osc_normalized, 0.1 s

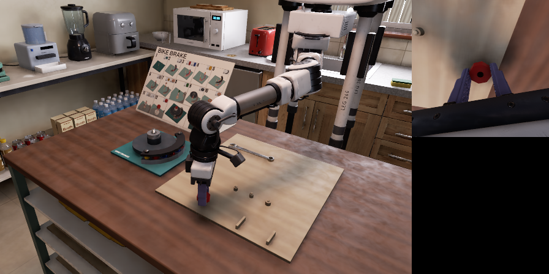R 931 4 36, 0 0 -100, 89 45 0, 34. Base. Camera 1441 361 536, -73 -51 -46, -58 81 2

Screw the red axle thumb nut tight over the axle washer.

[-0.035, -0.087, 0.089, 0.000, 0.000, 0.096, 0.99, 0.000, 0.000, 0.000]
